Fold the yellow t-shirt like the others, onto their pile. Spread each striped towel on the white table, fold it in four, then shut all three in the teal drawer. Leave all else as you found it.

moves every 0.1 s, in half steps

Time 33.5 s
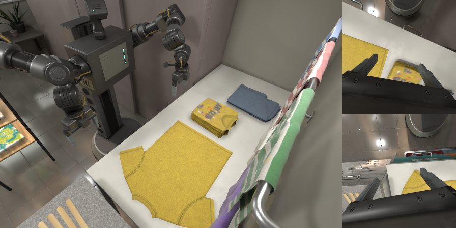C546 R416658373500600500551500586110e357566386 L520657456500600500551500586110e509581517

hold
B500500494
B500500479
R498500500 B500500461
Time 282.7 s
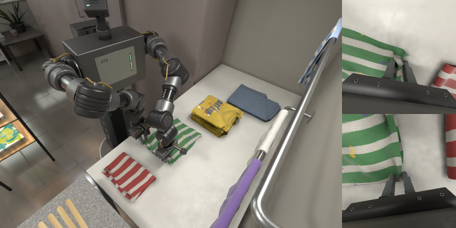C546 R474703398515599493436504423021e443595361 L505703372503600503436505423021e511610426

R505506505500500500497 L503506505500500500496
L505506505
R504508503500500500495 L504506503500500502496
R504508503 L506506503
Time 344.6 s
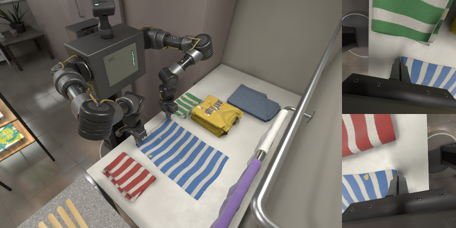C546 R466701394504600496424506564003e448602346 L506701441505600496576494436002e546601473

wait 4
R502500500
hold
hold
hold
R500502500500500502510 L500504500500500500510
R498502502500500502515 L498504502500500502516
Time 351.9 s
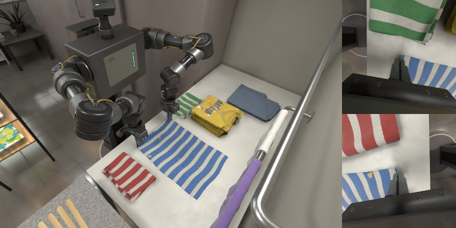C546 R467698393503600497424504564004e447600345 L507698440504600497576495436003e547600474

R497432506502500502500 L495432507502500502500
R497432506 L497432506
R499434506e481436507 L497432506504500503500e495440521
R499434506502500502500e478436509 L497434504e493440521
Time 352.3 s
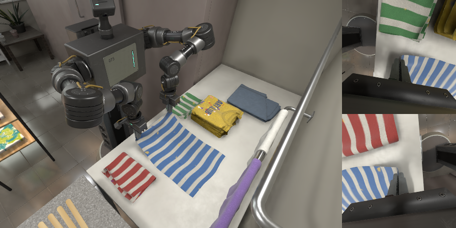C546 R467685394502600498423503564003e443588346 L507685441502600499576497436003e546589478

R497432506503500505500e474440508 L497434506504500503500e492444523
R497432506e471444506 L497432506e494448525
R497432504 L497432506502500502500e494448527
R497434504502500502500 L495432503502500502500e492450527
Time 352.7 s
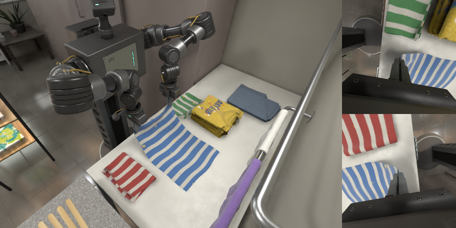C546 R466671395501600499423501564003e438577347 L506671442501600500577499436003e544579483

R497434504 L495434503e490452527
R497432504 L497434504e488452527
R497432504 L497434504
R497434504 L498434502
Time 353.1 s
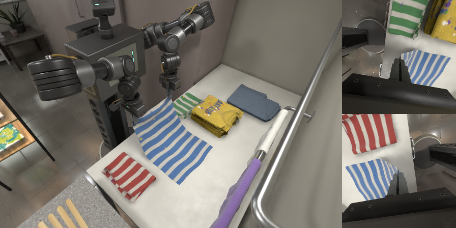C546 R466658395500600500423500564003e431567349 L506658443500600500577500436003e542569488

R497434504 L496432501
R498434502 L496432501
R496434501 L495432503
R495436503 L497436504
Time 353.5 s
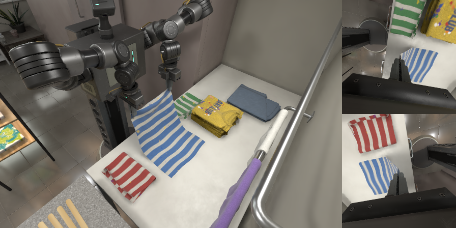C546 R465645396500600500423500564003e424560351 L505645443500600500577500436003e539561493

R498444502e469466518 L498446502
R498460502e478474515 L498460502
R500478502 L500478502
hold
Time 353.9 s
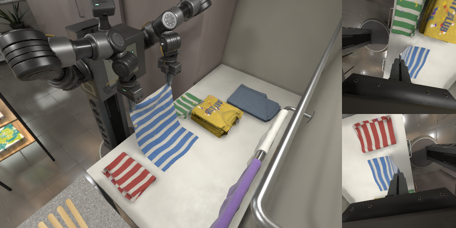C546 R464638396500600500423500564003e419554354 L504638444500600500577500436003e536556496

hold
hold
hold
R498500500 L498500500
hold
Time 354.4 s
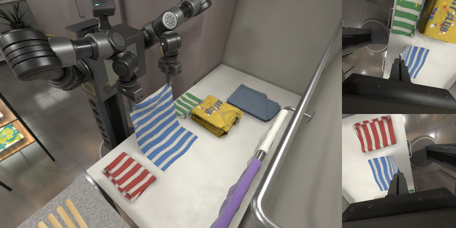C546 R465638396500600500423500564003e419554354 L505638444500600500577500436003e536556496

L500502498
hold
hold
hold
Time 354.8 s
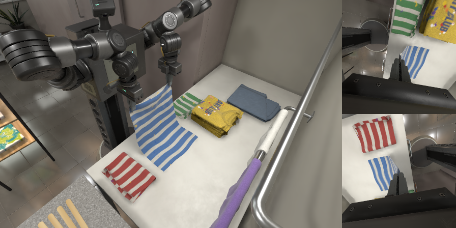C546 R464638396500600500423500564003e419554354 L505638443500600500577500436003e536556496

hold
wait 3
R500512500 L498510500
R498526500 L498524498
R496544497 L501542496e509518483
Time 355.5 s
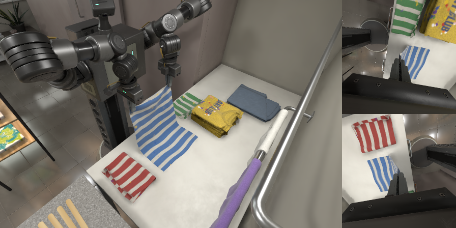C546 R464641396500600500423500564003e420556353 L504641443500600500577500436003e537558495

R499554494 L503552492
R497560493 L503558490
R497560493 L503558490
R497560493 L505558491
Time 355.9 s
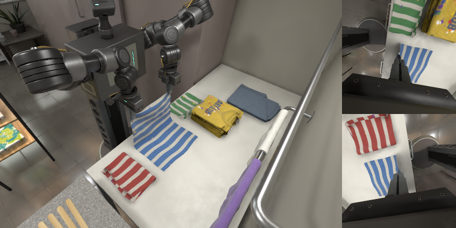C546 R464653395500600500423500564003e425562350 L505652441500600500577500436003e539563490

R501560492 L508558489
R508556487 L513556484
R517552482e522536489 L519552481
R526546476e520532491 L526548476
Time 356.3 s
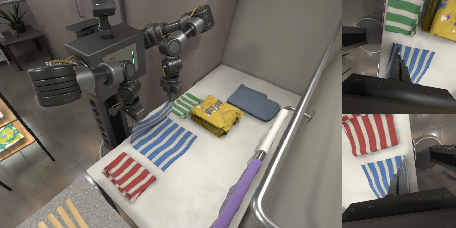C546 R466664392499600500423500564003e430570347 L508663438500600501577500436003e542572485

R531540470 L530542472
R535538469 L535538469
R535536467 L537538467
R537536467 L538538465
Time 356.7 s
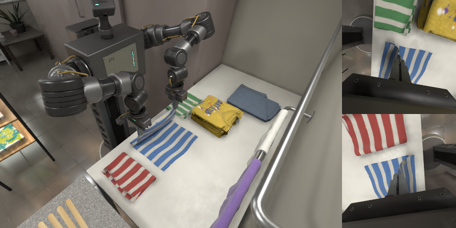C546 R473671386499600500423499564003e434577345 L515671432500600501577500436003e544578482

R535538467 L537540467e501526482
R535540469 L535542469
R533540471 L533542471
R531542470 L533542471
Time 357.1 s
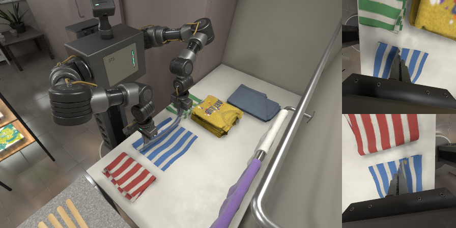C546 R479679380499600500423499564003e437584344 L522679426500600501577500436003e544584478

R533544471 L533542471
R533544471 L533542471
R530544472 L533542471
R530542472 L530544472
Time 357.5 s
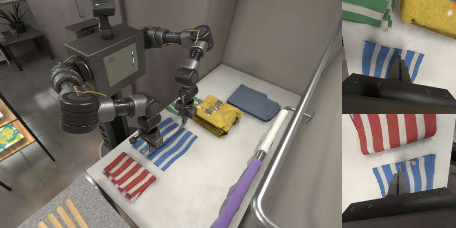C546 R486688374499600500423499564003e440591343 L528687420500600501577500436003e544591474

R530542472e518526503 L530544472
R530544472e519526505 L532544473
R528542474 L530542472
R523536479 L525536480
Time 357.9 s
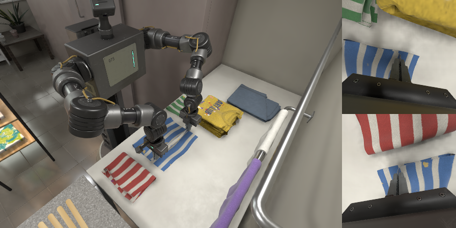C546 R492696369499600500423499564003e444596344 L534696415500600501577501436003e543598469

R517524484 L518528485
R509514491 L511514492
hold
hold
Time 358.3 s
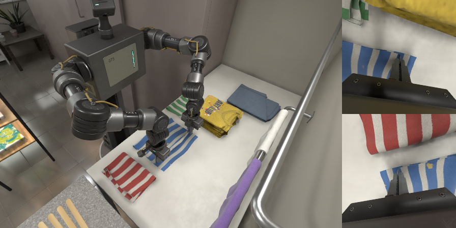C546 R493699367500600500423500564003e445599344 L536699413500600500577500436003e542601468

hold
hold
R503502496 L503502496
R507504495 L505506495
R509508493 L507508493
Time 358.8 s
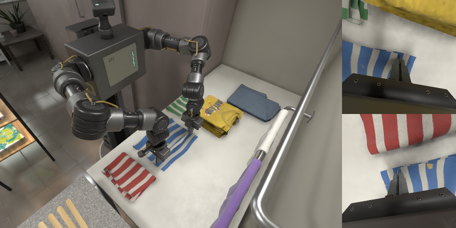C546 R494699367500600500423500564003e446599344 L537699413500600500577500436003e542602467

R511508492500500500511 L509508493500500500511
R509504491 L509504493
R509500491500500500524 L509502493500500500525
R509500491 L509500491
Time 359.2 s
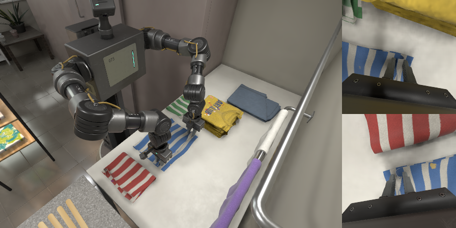C546 R496700365500600500423500564027e447600345 L539700411500600500577500436027e541603466

R509500491 L512500490
R509500491 L511500492
R507500495 L507500493
R505500497
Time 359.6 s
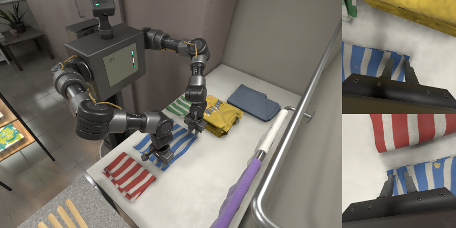C546 R498700363499600500423499564028e447601345 L540700410500600500577500436028e540603465

L500498500500500500503
hold
hold
L500500500
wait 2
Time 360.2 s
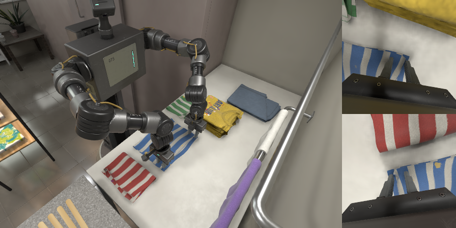C546 R498700363500600500423500564028e448601346 L541700410500600500577500436031e540603465

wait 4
L502500500
hold
hold
hold
R507498495 L507498495
R514498488 L514498490
R523500481 L523500481
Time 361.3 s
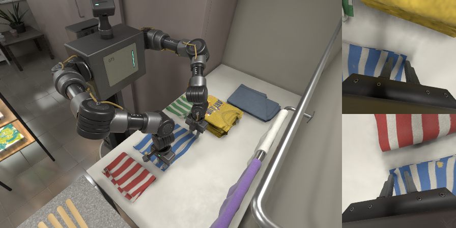C546 R500700362500600500423500564028e448601346 L542700408500600500577500436031e540604464

R530500474 L528500474
R535498471 L533500471
R535496471500500500503 L535496471
R530490474 L532488473
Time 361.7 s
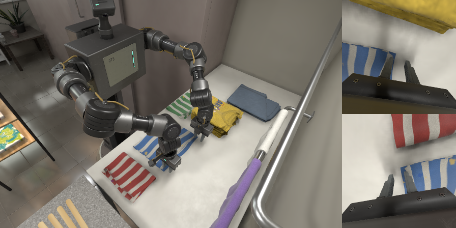C546 R506699357499600500423499564031e452602348 L549700403500600501577501436031e535606460

R526480478498500498504 L528478476
R518466485 L518468485
R512458490e504468511 L510458489498500500504
R507452495500502500500 L507454495
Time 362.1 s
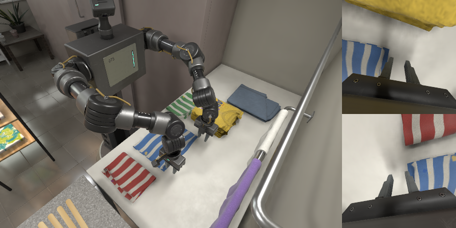C546 R510693353500600500423500564032e453599350 L552693400500600500577500436031e532605456

R502454498500502500504 L504454499500500500505
R500462500500500500500 L502462500
R498474500 L498472500
R500484500 L498484500
